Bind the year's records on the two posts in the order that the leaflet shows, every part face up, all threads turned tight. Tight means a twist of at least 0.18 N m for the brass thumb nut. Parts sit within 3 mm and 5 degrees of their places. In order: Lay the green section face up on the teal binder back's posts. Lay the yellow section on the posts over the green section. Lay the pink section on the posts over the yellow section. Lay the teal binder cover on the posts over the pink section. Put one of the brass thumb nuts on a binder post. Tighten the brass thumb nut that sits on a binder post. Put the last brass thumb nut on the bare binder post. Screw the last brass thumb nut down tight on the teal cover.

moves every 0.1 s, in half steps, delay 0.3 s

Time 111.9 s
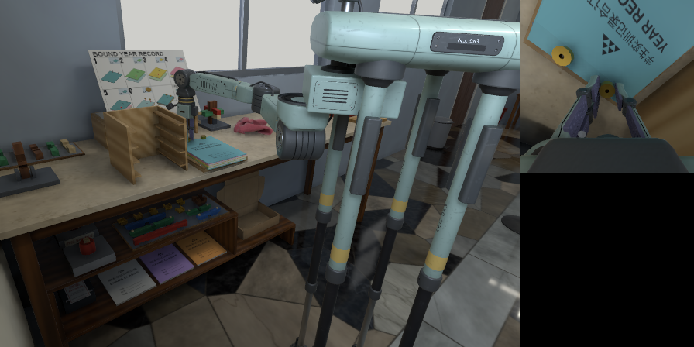C526 R430618577500600500485499401028e510564534

R500500500502398501500
R502498501500386500500e503498499
R500498500500386500500
R500498500500384500500
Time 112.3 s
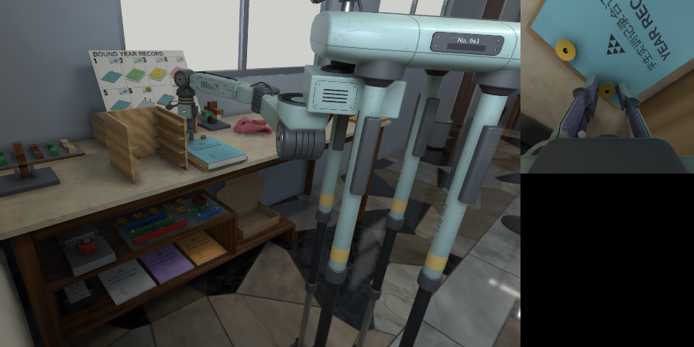C526 R430618577499600500507500400032e510565535

R500500500500384500500e500498500
R502500501500384500500
R502500501502384501500
R500502500500382500500e498498499
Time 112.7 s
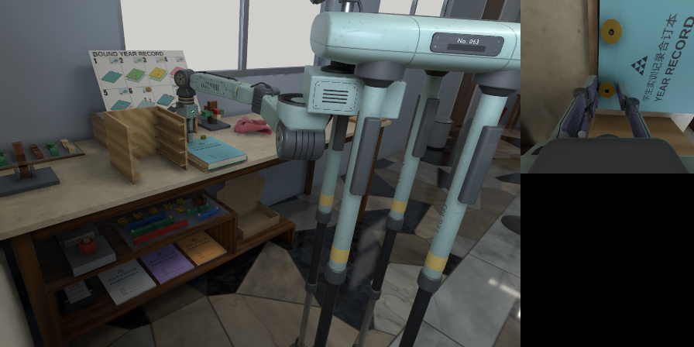C526 R430618577499600500578500437032e510565535

R500500500500386500500
R500498500500386500500
R499500502500384500500e500500500
R499500502500384500500
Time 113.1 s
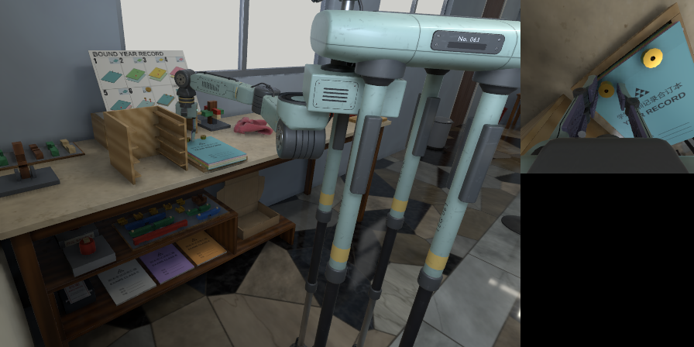C526 R430618577499600500599501516032e510565535

R500500500502384501500
R500500500502384501500e502498501
R500500500500384500500
R498498499500386500500
